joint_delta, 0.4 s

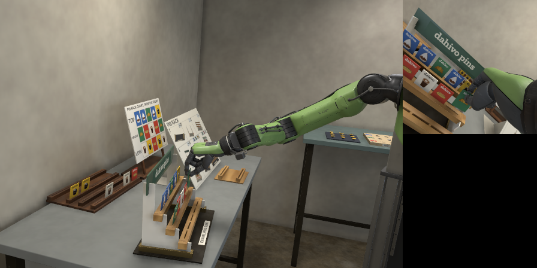R joints 3 56 98 -77 66, 477 -590 154, 10 -38 -92, 50 -78 38, 0, tips 20 48 121, 21 60 125, 5 35 76, -9 33 67. Torso joints 723. Base. Camera 1329 106 552, -77 -60 -23, -63 78 7

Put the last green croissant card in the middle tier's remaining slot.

R498484476532520500t501506497i500493498m500499501r500499499 B500500500
